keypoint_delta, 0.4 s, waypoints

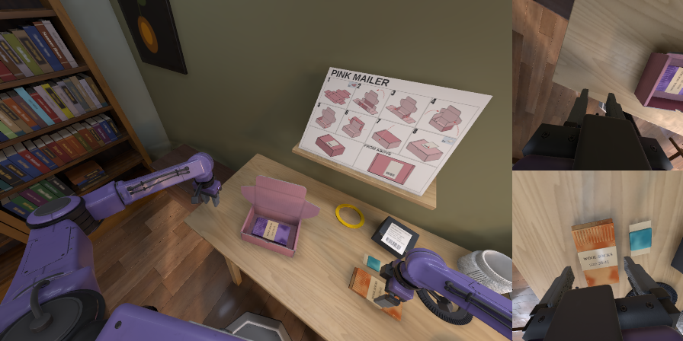R 426 695 135, -1 100 0, 59 0 81, 94. L -185 613 423, 0 100 0, 94 0 -34, 35. Base. Camera 768, 0 71 70, 100 0 0

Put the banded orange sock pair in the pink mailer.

R502507499500501500500500500 L500500499501500504500500503 B500500500
